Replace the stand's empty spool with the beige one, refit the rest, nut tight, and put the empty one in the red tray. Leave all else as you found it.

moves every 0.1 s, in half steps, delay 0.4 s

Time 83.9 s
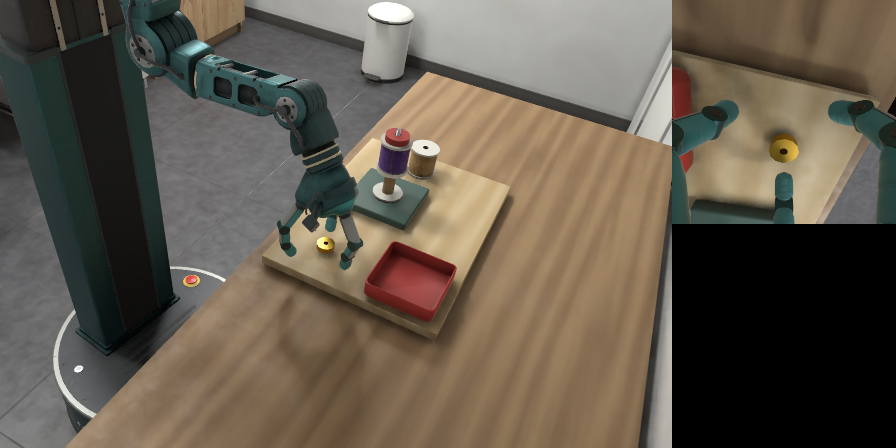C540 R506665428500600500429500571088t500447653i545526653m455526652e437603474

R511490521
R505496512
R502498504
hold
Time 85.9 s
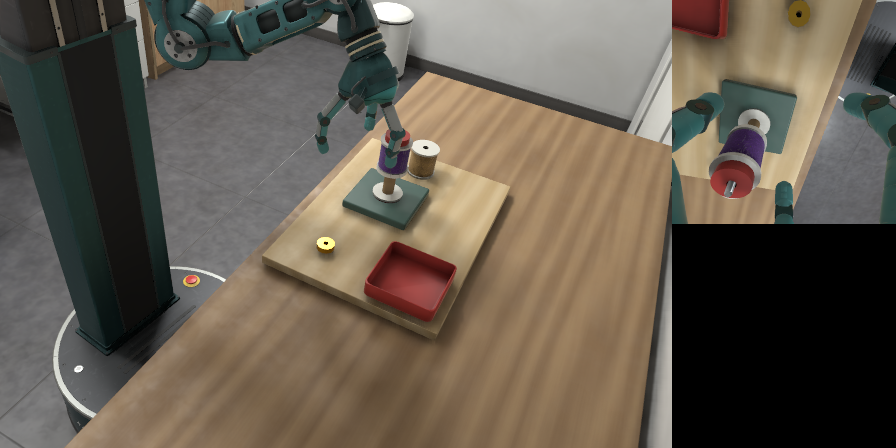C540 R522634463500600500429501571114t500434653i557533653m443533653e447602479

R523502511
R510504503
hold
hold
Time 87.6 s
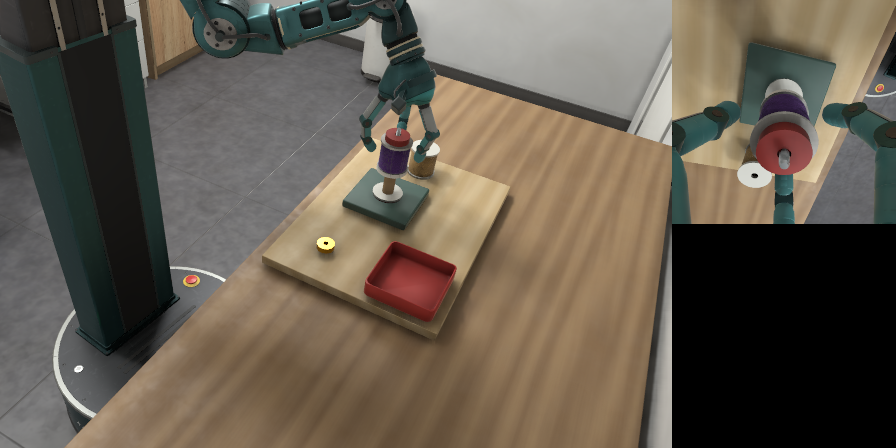C540 R537640471500600500429500571075t500450653i539522653m463521653e460597482

Rt500501499i495497498m504498498
Rt500503497i489494495m511494496
R500498500t500507496i483491493m516491494
R500488500t500509497m516491494
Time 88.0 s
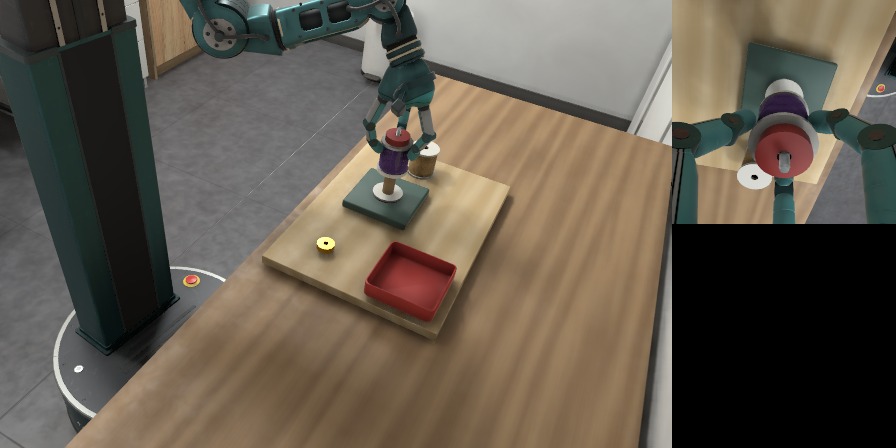C540 R537641471500600500429500571048t500466653i528516654m473516653e460597482

R500476500m515492494
R500456500m515492494
R500436500m515492494
R500422500i484492494m515492494
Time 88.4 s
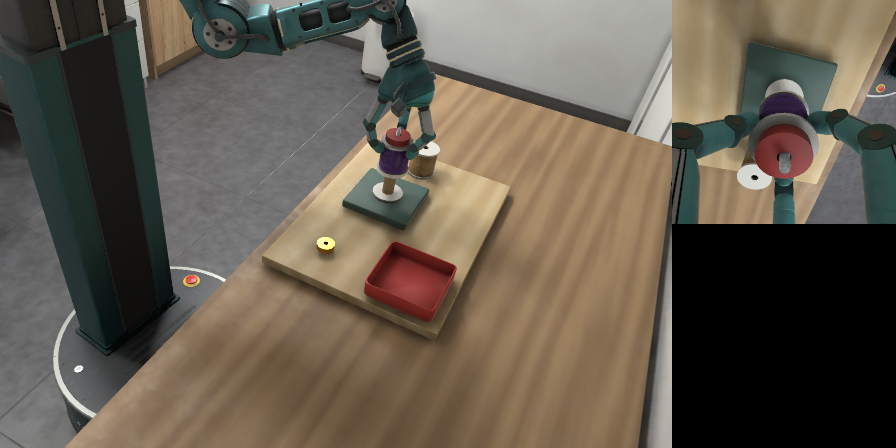C540 R537641471500600500429500571046t500467652i527516653m474515652e460597482

R500420500i484492494m515492494
R500434498
R500456498
R500478500
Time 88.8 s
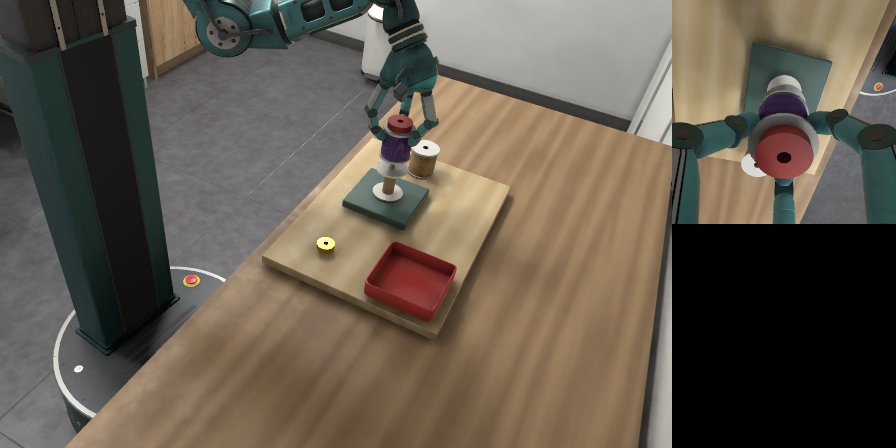C540 R537632471500600500429500571046t500468652i527516653m474515652e462596482

R500492500
hold
hold
R504492494
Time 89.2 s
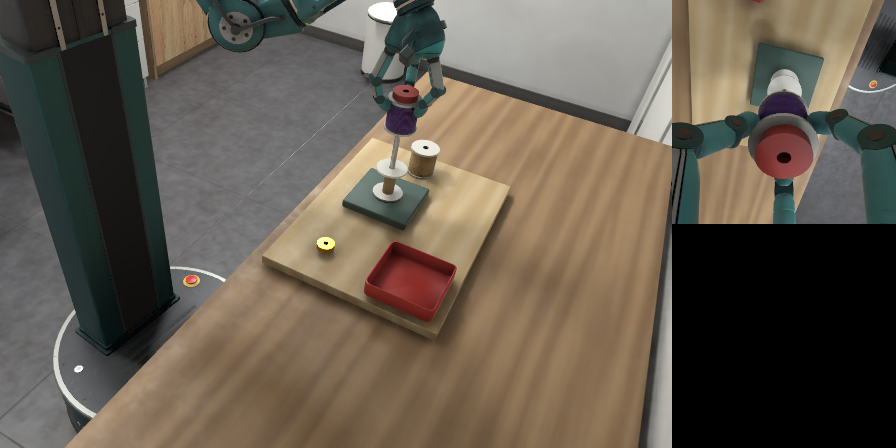C540 R537619471500600500429500571046t500468652i527516653m474515652e467593482

R509486485i484492493m515493494
R520488469i484492493m515493494
R529496450i484492494m515493494
R538514434i484493494m516493494
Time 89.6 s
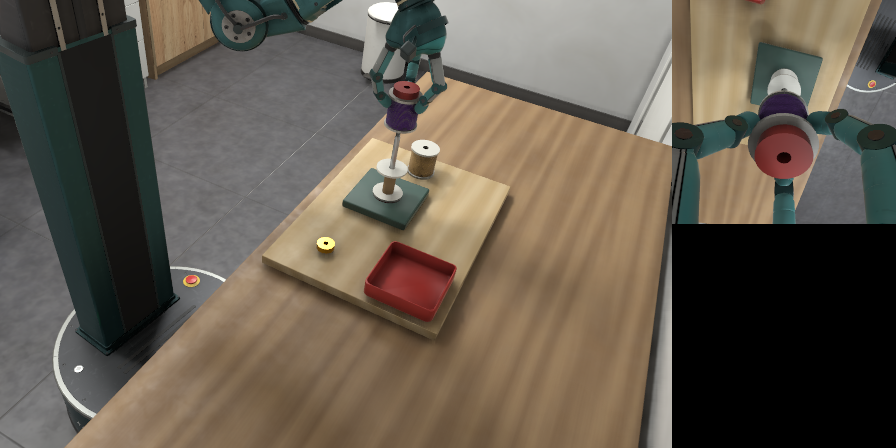C540 R537618471500600500429500570046t500468652i527516653m474515652e468593482

R544536423i484493494m516493494
R542560427i484493494m516493494
R536576438i484493494m516493494
R529590450i484493494m516493494
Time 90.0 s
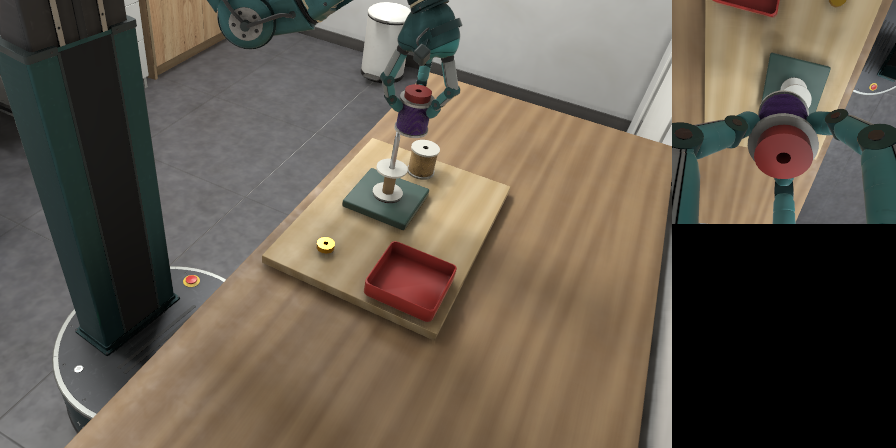C540 R542616463500600500429500571046t500467652i527516652m474515652e471591479

R524600463i484493494m516493494
R517604475i484493494m516493494
R511600485i484493494m516493494
R504588492i484493494m516493494
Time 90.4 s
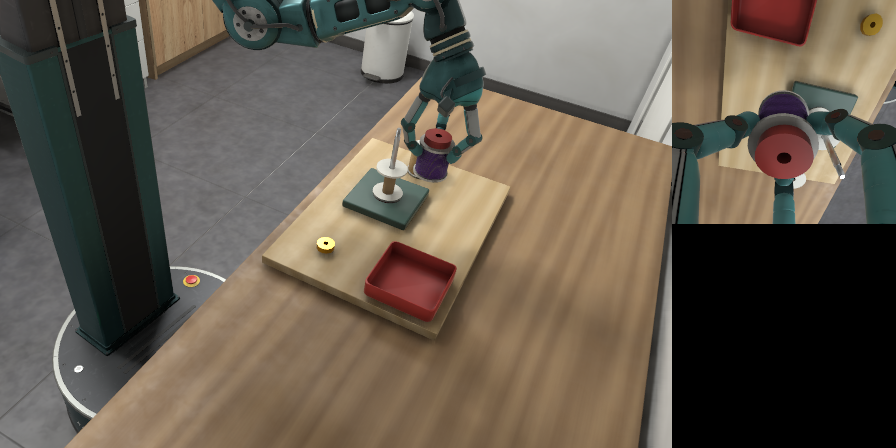C540 R551629449499600501429499571046t500467652i527516652m474515652e475588473

R502574496i484493494m516493494
R500552500i484493494m516493494
R500532502i484493494m516493494
R500514500i484493494m516493494
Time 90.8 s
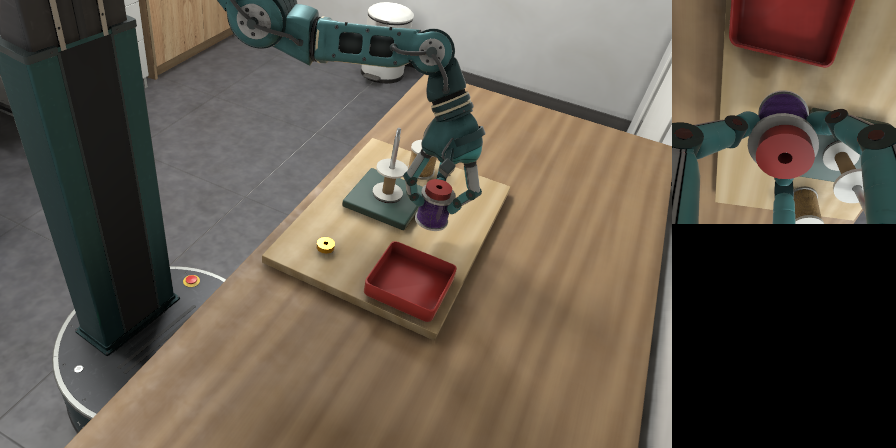C540 R554651444499600501429499571046t500467652i527516652m474515652e477586470

R500504500i484493494m516493494
Ri484494494m516493494
Ri484494494m516493494
R500500500t500506498i488495496m512495496
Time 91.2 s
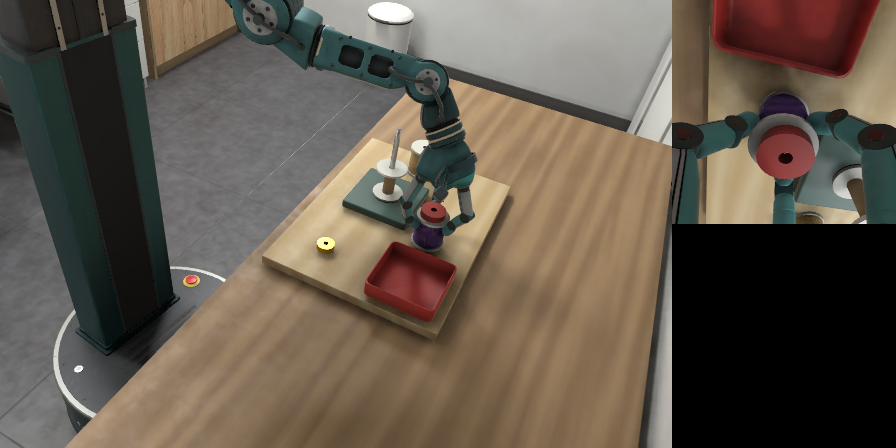C540 R554661444500600500429500571046t500467652i527516652m474515652e480584469

R500502500t500502499i496498499m504498499
R500504500t500499500i501500500m499500500
R500504500t500499500
Rt500498500i501501500m499501500
Rt500498500i502501500m498501500
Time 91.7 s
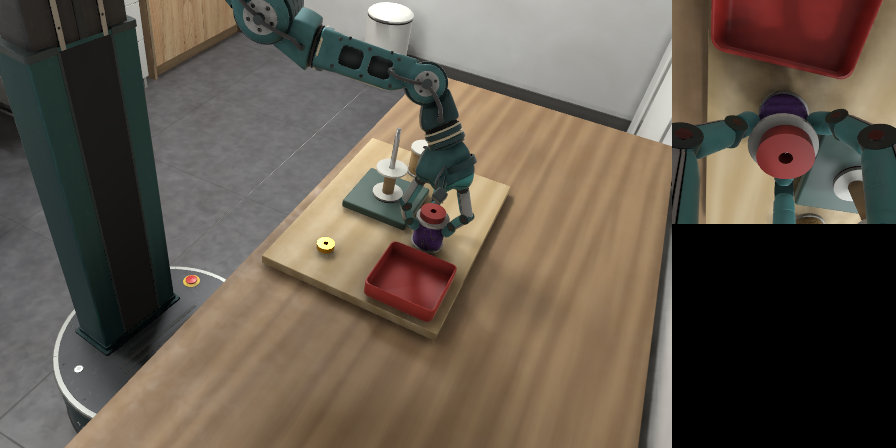C540 R554661444500600500429500571046t500467652i527516652m474515652e480583469

Rt500494500i506503500m494504500
R500498500t500489501i510506500m489506500
R500492500t500485501i513508500m486508500
R500480500t500483500i515509499m485509499
R498470502t500482500i515509500m484509500
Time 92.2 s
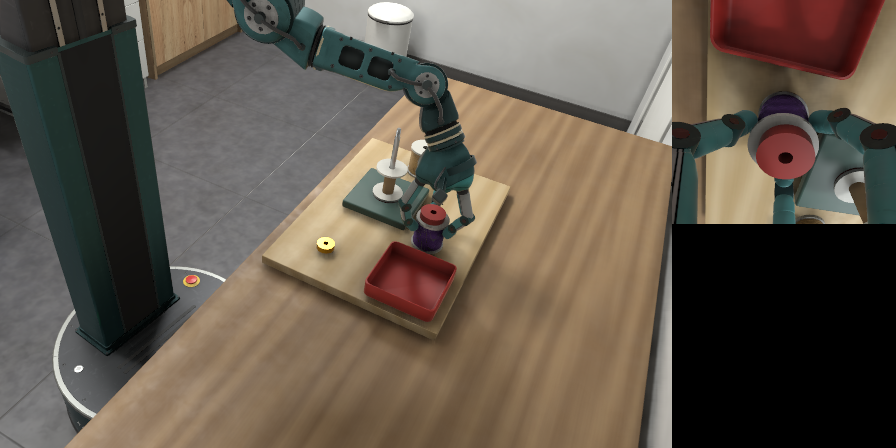C540 R554662444500600500429500571051t500465652i529517653m472516653e480583469

R496458508t500485500i514508500m486508500
R489450519t500492500
R476450539
R462456562
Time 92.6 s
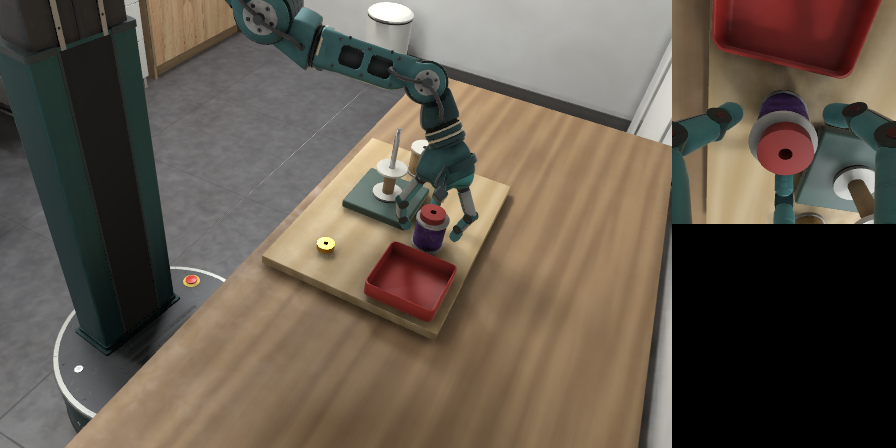C540 R554660444500600500429500571083t500448653i543525653m458524653e479584469

R451464579m499501500
R449472585
R453482579
R462488564
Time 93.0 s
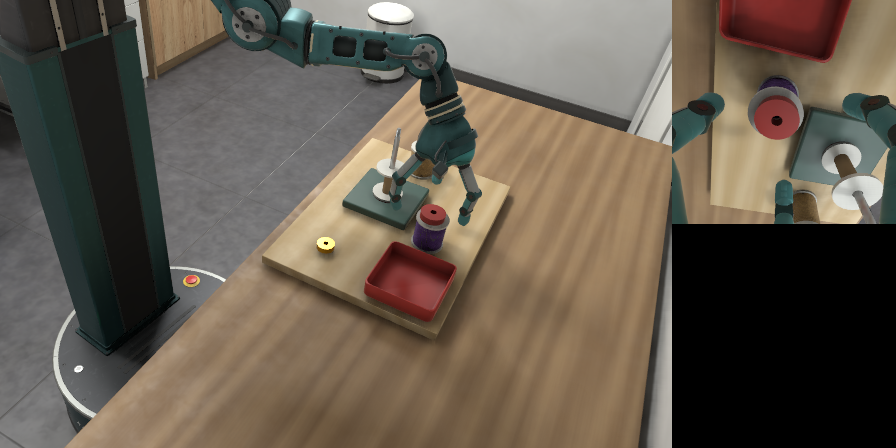C540 R552650448501600500429500571113t500435653i556532653m444532653e474588472

R475494546
R484498529
R493500512
hold
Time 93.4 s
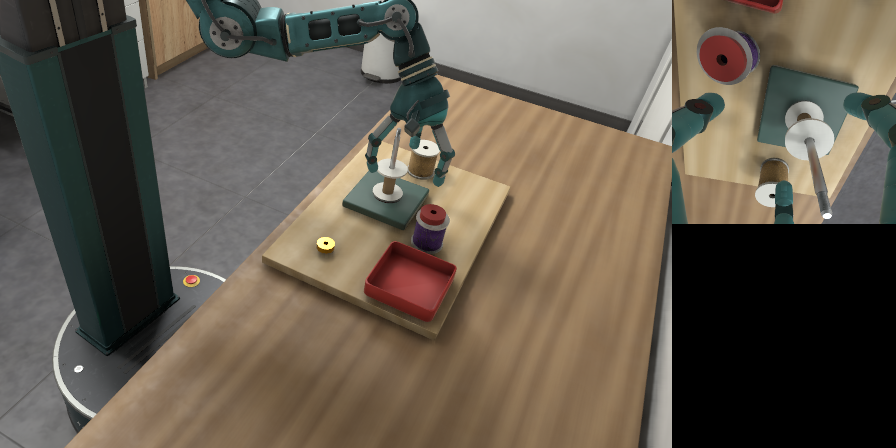C540 R542644464501600500429501570114t500435653i557533653m443533653e463595480

R500500500
hold
R500502500t500503500i499499500m502499500
R500512500t500509500i494496500m506496500
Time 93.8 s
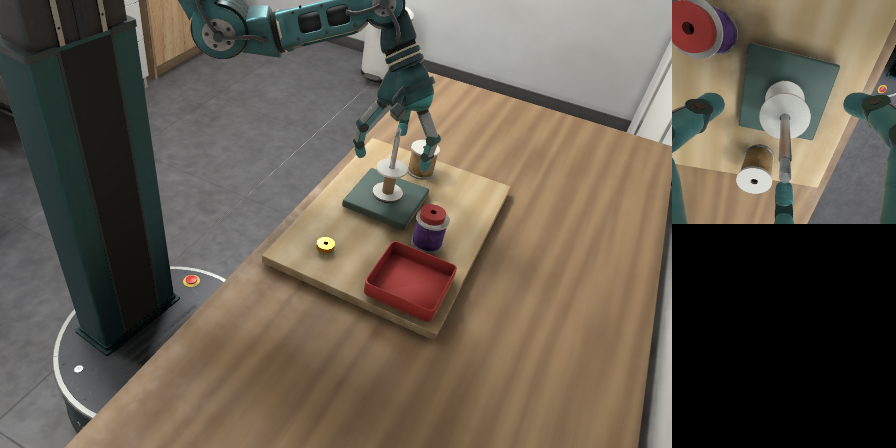C540 R537643471500600500429500571114t500435653i557533653m443533653e460597482

R500524500t500512500i490495500m510494500
R500532500i490494500m510494500
R500534500t500505500i490494500m510494500
R500530500t500503500i490494500m510494500
R500524500t500504500i490494500m510494500
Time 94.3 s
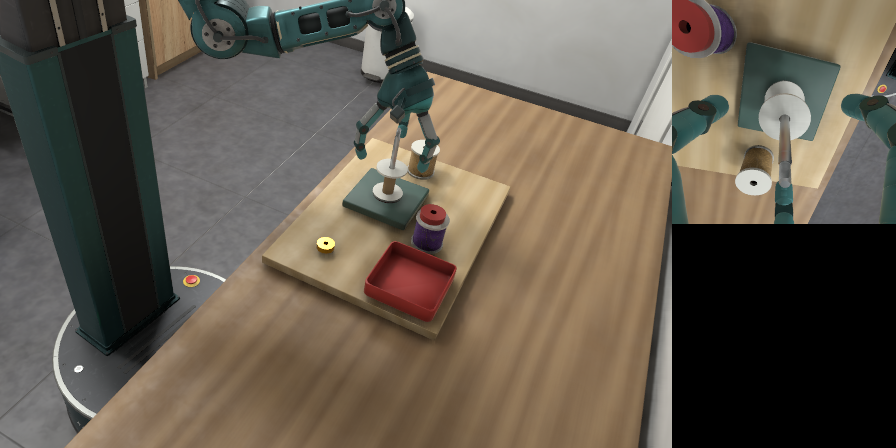C540 R538644471500600500429500571104t500441653i553531653m447530653e460597482

R500518500t500507500i490494500m511494500
R500512500t500511500i489494500m511494500
R500506500t500512500i494497500m505497500
Rt500512500i495497500m505497500
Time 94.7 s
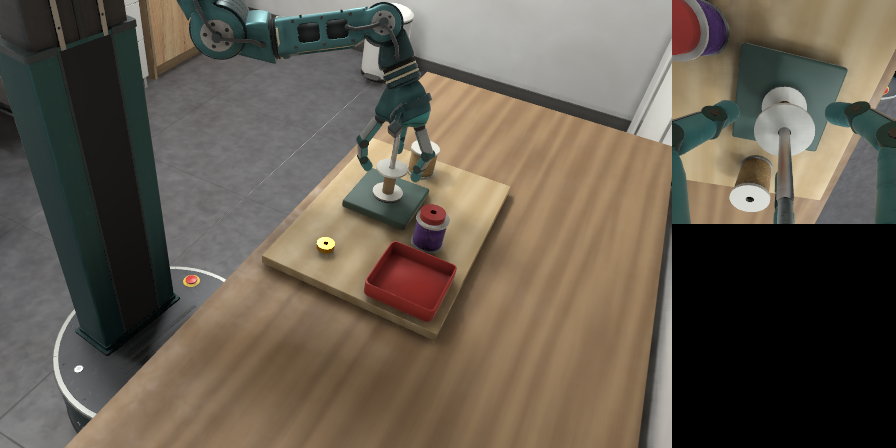C540 R538651471500600500429500571080t500448653i541523653m460523653e459597482

Rt500501499i497498499m503498499
Rt500501498i492496497m508495497
Rt500505497i487493495m513493495
Rt500508498i486492495m514492495
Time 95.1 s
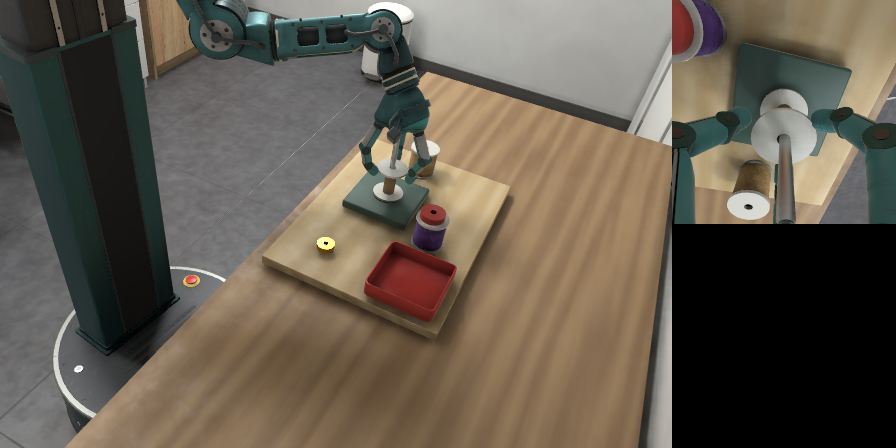C540 R538653471500600500429500571056t500461653i531518653m470518653e459597482

Ri486492495m514492495
R500490498t500506499
R500480498
R500464500
R502448500
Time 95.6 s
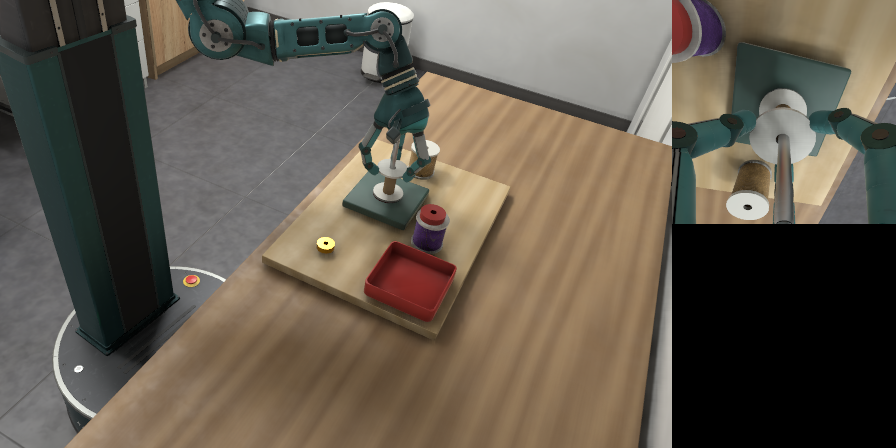C540 R537653471500600500429500571051t500464651i529517652m472516652e459597482

R502430500
R500418500
R500406498
R502406498
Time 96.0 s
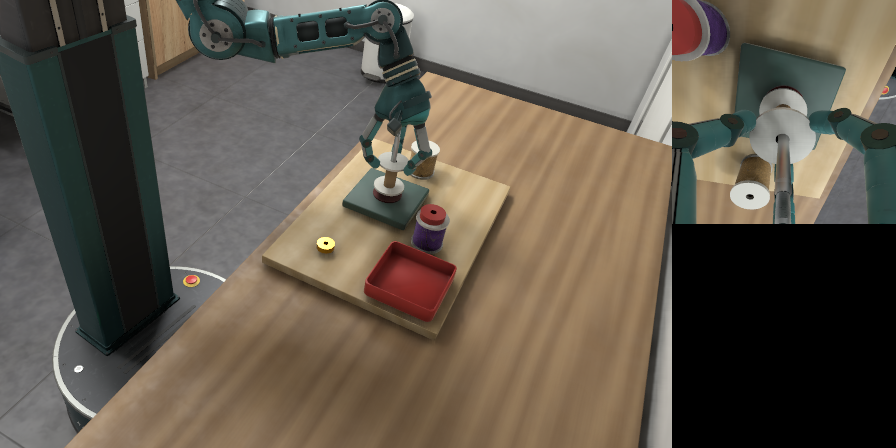C540 R537649471500600500429500571051t500464651i529517652m472516652e459597482

R502416500
R500428500
R500446500
R500464500
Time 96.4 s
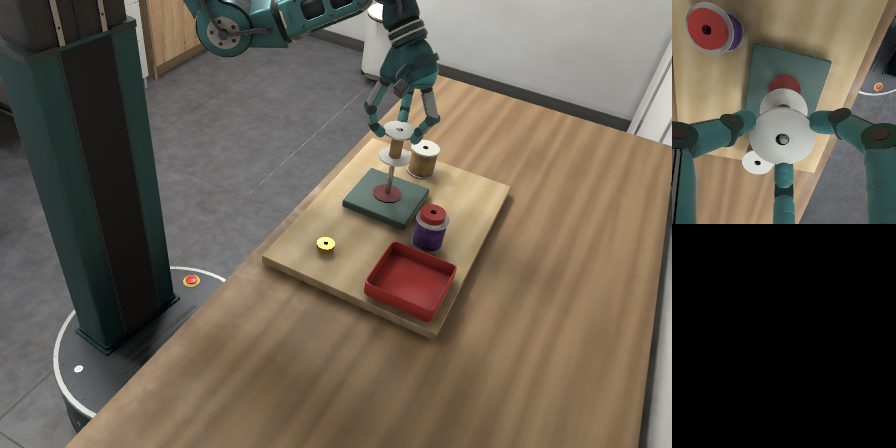C540 R537630471501600500429500571051t500464652i529517652m472516652e462596482

R500482500
hold
hold
hold
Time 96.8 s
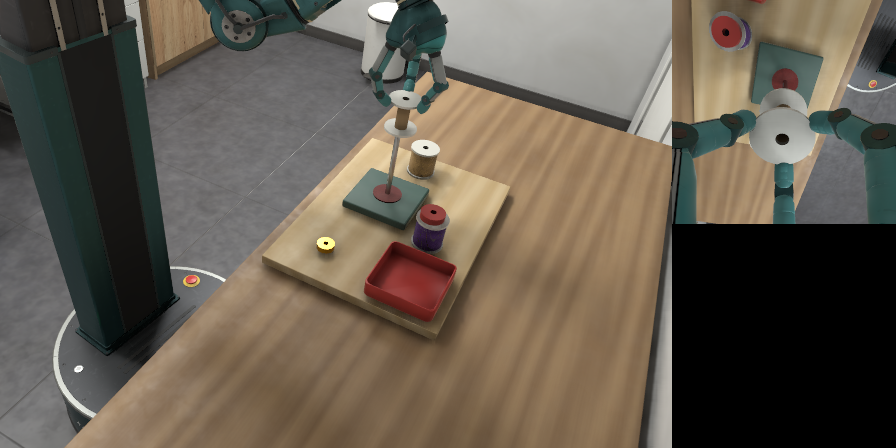C540 R538617471500600500429500571051t500464652i529517652m472516652e468593482

R506492500500498500500
R516486499500496500500
R536488498500492500500
R556498497500486500500
R574518498500482500500
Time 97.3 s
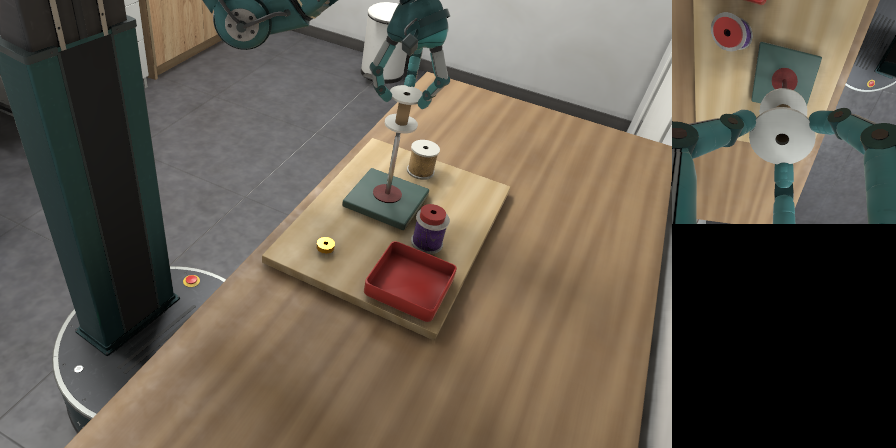C540 R538615471500600500429500570051t500464652i529517652m472516652e469592482

R584538497500480500500
R580562495500478500500
R568580496500476498500
R552594497500476496500
